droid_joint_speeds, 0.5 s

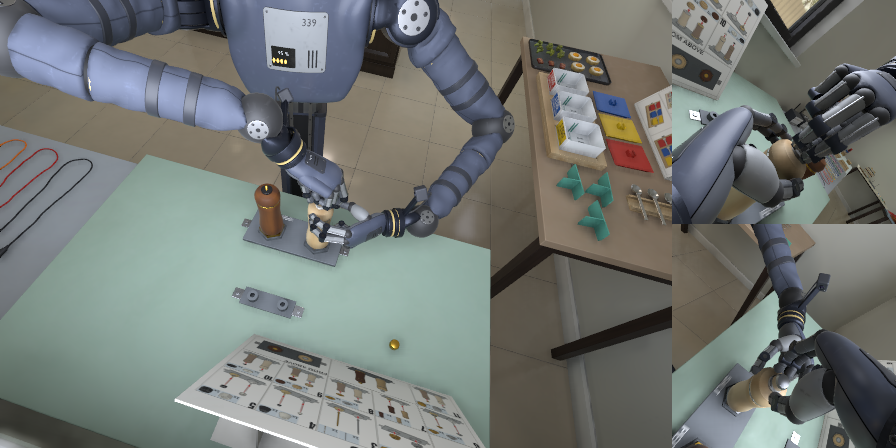R joints 103 23 -110 119 84 -36 16, 379 62 185, 0 -1 -100, 13 99 -1, 24, tips 15 27 124, 24 66 125, 6 66 125, -10 40 65, -22 39 59. L joints 21 53 -53 104 154 -42 -19, 382 67 150, -50 -87 0, -87 50 0, 46, tips 15 -15 124, 24 -76 125, 6 -77 125, -10 -43 56, -22 -42 51. Torso joints 770. Base. Camera 788 42 711, -55 8 -83, 1 100 9

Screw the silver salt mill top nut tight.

[-0.57, -0.16, 0.65, -0.61, 0.96, -1.01, -2.24, 0.75, 0.000, 0.000, 0.000, 0.000, 0.000, 0.000, 0.000, 0.000, 0.000, 0.000, 0.002, 0.002, 0.000, 0.000, 0.000, 0.00, 0.01, 0.00, 0.01, 0.00, 0.00, 0.00, 0.67, 0.000, 0.000, 0.000, 0.000, 0.000, 0.000, 0.000, 0.000, 0.000, 0.000, 0.000, 0.000, 0.000, 0.000, 0.000, -0.004, 0.000, 0.000, 0.000]
